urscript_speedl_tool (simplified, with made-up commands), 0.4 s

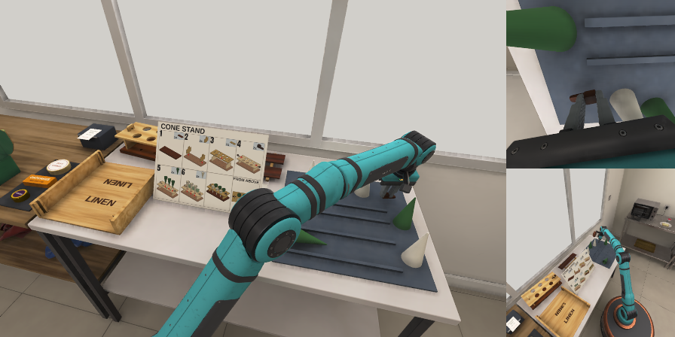R 484 651 700, 0 98 17, -100 0 1, 20. Camera 700, 0 61 79, 100 -1 0

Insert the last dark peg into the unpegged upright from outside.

speedl(in_tool([-0.058, 0.067, -0.200, 0.01, 0.00, 0.03]), a=5)
rq_move(234)
